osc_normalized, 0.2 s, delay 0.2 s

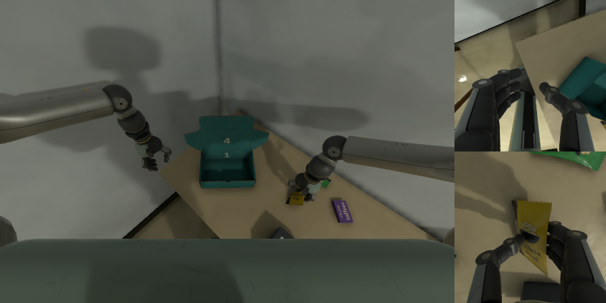R 386 -316 44, -2 -3 -100, -47 -88 4, 22, tips 0 -19 143, 23 21 146, 0 21 146, -23 20 146. L 478 282 150, -6 -5 -100, 41 -91 2, 30, tips 0 25 145, 23 -23 147, 0 -23 146, -23 -23 147. Base. Head 0 57. Camera 125 0 775, 54 0 -84, 0 -100 0

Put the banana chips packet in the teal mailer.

[0.016, 0.029, 0.009, 0.000, 0.000, 0.000, 0.98, 0.000, 0.007, -0.003, 0.000, -0.012, -0.002, 0.000, -0.010, 0.000, 0.000, -0.007, -0.003, 0.000, 0.000, 0.000, 0.000, 0.000, 0.000, 0.52, 0.000, 0.000, 0.000, 0.000, 0.000, 0.000, 0.000, 0.000, 0.000, 0.000, 0.000, 0.000, 0.000, 0.000, 0.000, 0.000, 0.000]
